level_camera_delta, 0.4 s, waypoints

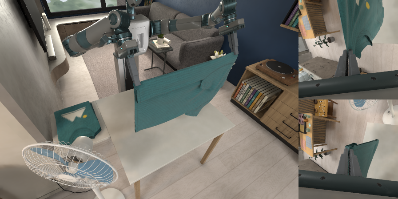R -41 416 529, 28 81 -52, -39 59 71, 4. L 510 413 830, 29 80 -52, -38 59 71, 4. Base. Camera 968, 2 70 72, 100 -3 0

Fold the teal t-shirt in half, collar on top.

R499510501500500500496 L500510501500500500498 B500500500
